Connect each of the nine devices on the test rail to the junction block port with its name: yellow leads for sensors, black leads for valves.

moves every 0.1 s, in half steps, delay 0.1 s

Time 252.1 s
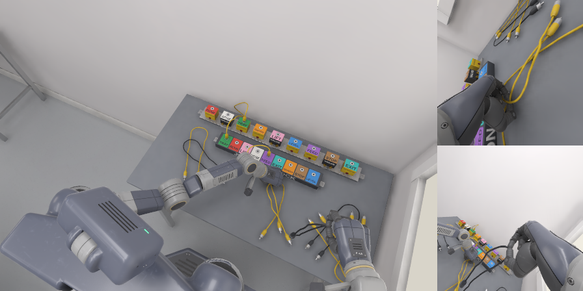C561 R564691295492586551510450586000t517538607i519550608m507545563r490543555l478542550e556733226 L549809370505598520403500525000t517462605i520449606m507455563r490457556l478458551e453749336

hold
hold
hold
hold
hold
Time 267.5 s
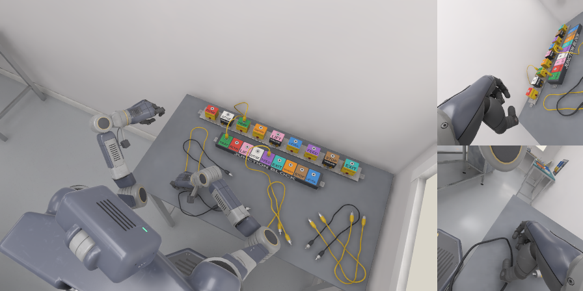C561 R455806359494599487410500544032t516515608i516580608m506543574r490541566l479539559e530760295 L432749419532585541419547465010t517471606i518435608m506456574r490460566l478461560e410771341

R500460498
R500436498
R499414496e518468524
R501402496e520460530
R501400498e515460533
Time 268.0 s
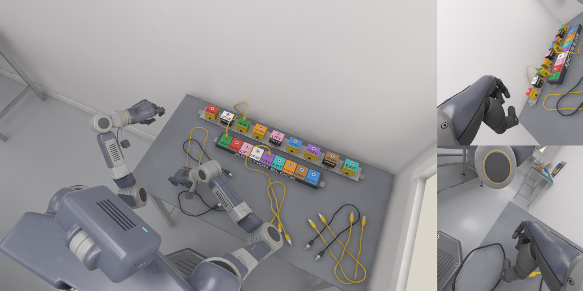C561 R455787359494599488410500544032t516515608i516580608m506543574r490540566l479539560e533754300 L432749419532585541419547465010t517471606i518435608m506456574r490460566l478461560e410771341

R500416498500500500500e509464529
R500448498
R499476496
R499490496
hold
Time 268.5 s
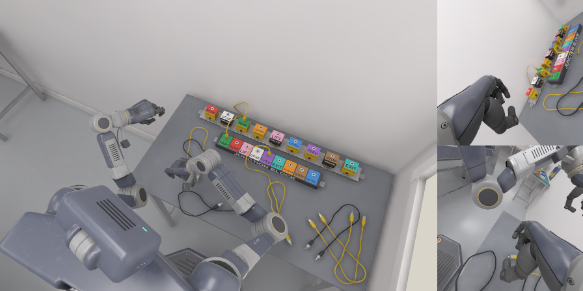C561 R455774359494599488410500544032t516515608i516580608m506543574r490540566l479539560e535748305 L432749419532585541419547465010t517471606i518435608m506456574r490460566l478461560e410771341

hold
hold
R507498496500502500500t501507498i501492499
R521496493502504500500t501512498i501488499
R548490486506510500500t501511499
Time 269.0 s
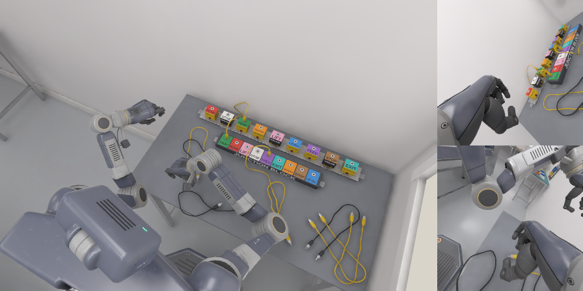C561 R458773358494599489411499546019t516523606i517570608m506543574r490540566l479539560e536748303 L431749419532585541419547465010t517471606i518435608m506456574r490460566l478461560e410771341

R575486479508516500500t501508500
R595484474508520500500t500501500i500499500e546514427 L503498495
R602482472510522498500t500498499i501495498m500500498r500500499l500500499e544512419
R604482472510524498500t500497500i500497500m500501500r500501500l500499500e535512417
R603482474510524498500t501502500i500500501r500500501
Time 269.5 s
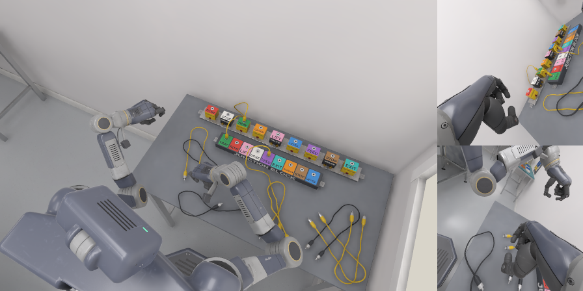C561 R482769352493600499422495562014t517525606i518565607m506543573r490540566l479539559e547753282 L432749418532585541419547465010t517471606i518435608m506456574r490460566l478461560e410771341

R603482474507522496500t501509498i501493498m500500499r500500499l500500499
R603480474507522496500t500502500i500499500m500500501r500499500l500501500
R601480475509522496500t500504498i501495498m500500499r500500499
R600482473509522494500t500498501i500503501m500500501r500500501l500500501e506500433
R600482473509524494500i499503501e505496437
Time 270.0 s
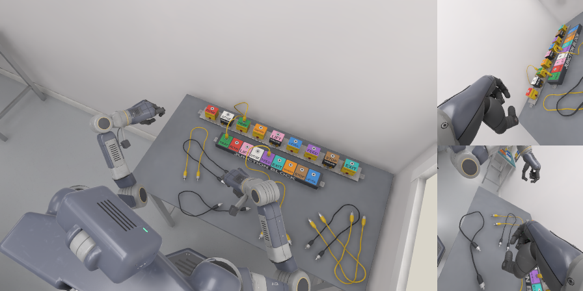C561 R511764346497600509437491577007t517531605i518562606m506544573r490540566l478539559e549756260 L432749419532585541419547465010t517471606i518435608m506456574r490460566l478461560e410771341

R603482474509524494500
R601482475507522494500
R601482475507522494500
R601482475507524494500
R601480475506524492500e501490465
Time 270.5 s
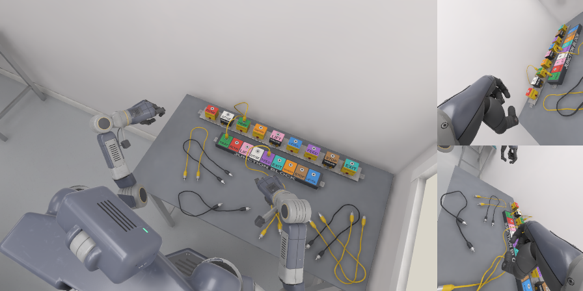C561 R540759339505599516455488589010t518529606i517565608m506544574r490540566l478539560e548756247 L432749418531585541419547465010t517471606i518435608m506456574r490460566l478461560e410771341

R601480475508524492500e502488468
R599482475508524492500e501490473
R599482475506524492500
R599480475506524492500
R592482479506522492500
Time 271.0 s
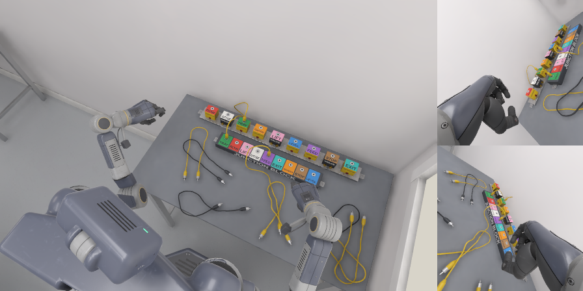C561 R572754332517596521477483596010t518529606i517565608m506544574r490540566l478539560e548753239 L432749418531585541419547465010t517471606i518435608m506456574r490460566l478461560e410771341

R580486482504520491500
R552490487502514493500
R525494492e504492493
R507496496501502498500
hold
